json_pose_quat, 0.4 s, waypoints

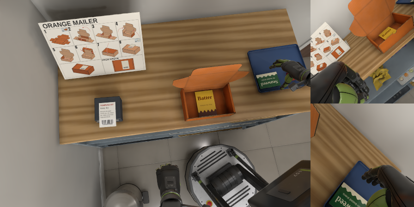R 414 -328 115, 1 2 -100, 96 -27 0, 93, tips 15 -7 124, 21 100 125, 4 100 125, -12 101 121, -27 99 105. L 329 328 202, 1 0 -100, -86 51 -1, 0, tips 15 -43 124, 21 -54 125, 4 -50 125, -13 -51 121, -28 -53 110. Base. Camera 421 349 1026, 20 -14 -97, -53 -85 1
{"right": {"position": [0.414, -0.328, 0.115], "rotation": [0.006, -0.796, -0.605, -0.009], "gripper": 0.093, "thumb": [0.015, -0.007, 0.124], "index": [0.021, 0.100, 0.125], "middle": [0.004, 0.100, 0.125], "ring": [-0.012, 0.101, 0.121], "little": [-0.027, 0.099, 0.105]}, "left": {"position": [0.329, 0.328, 0.202], "rotation": [0.002, -0.496, 0.868, -0.002], "gripper": 0.000, "thumb": [0.015, -0.043, 0.124], "index": [0.021, -0.054, 0.125], "middle": [0.004, -0.050, 0.125], "ring": [-0.013, -0.051, 0.121], "little": [-0.028, -0.053, 0.110]}, "base": [0.000, 0.000, 0.000]}

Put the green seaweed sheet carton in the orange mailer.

{"right": {"position": [0.424, -0.355, 0.090], "rotation": [0.002, -0.826, -0.564, -0.007], "little": [-0.028, 0.101, 0.104]}, "left": {"thumb": [0.016, -0.047, 0.123], "index": [0.021, -0.051, 0.125], "middle": [0.004, -0.049, 0.125], "ring": [-0.013, -0.051, 0.122]}}
